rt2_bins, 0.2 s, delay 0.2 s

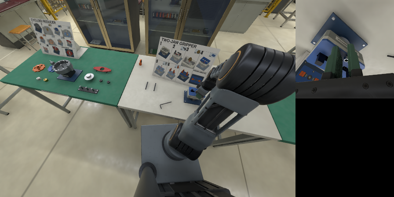R 345 -206 98, 1 -1 -100, -61 79 -1, 14. Base. Camera 7 163 661, 51 -3 -86, -5 -100 0

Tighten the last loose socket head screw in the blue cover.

0 131 127 128 127 129 193 255 128 128 128
